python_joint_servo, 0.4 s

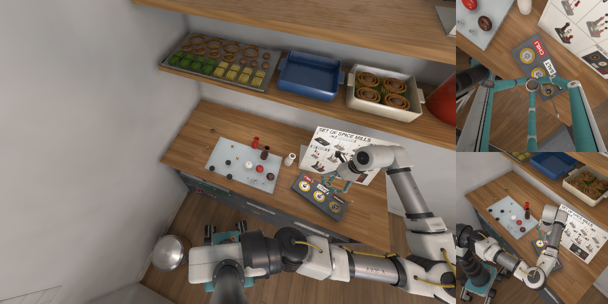R joints 73 111 -60 110 -79 99 -71, 276 -534 212, 0 0 -100, -31 -95 0, 27, tips 0 -19 199, 18 10 199, -18 11 199. Torso joints 363. Base. Camera 65 -18 1010, 48 -4 -87, -10 -100 -1
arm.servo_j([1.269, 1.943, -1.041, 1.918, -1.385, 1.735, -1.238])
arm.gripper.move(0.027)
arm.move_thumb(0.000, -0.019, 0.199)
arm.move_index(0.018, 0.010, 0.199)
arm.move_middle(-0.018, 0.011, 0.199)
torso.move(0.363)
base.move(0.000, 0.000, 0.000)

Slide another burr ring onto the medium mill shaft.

arm.servo_j([1.291, 2.013, -1.098, 1.877, -1.396, 1.714, -1.346])
arm.gripper.move(0.012)
arm.move_thumb(0.000, -0.005, 0.195)
arm.move_index(0.000, -0.001, 0.193)
arm.move_middle(-0.001, 0.001, 0.193)
torso.move(0.364)
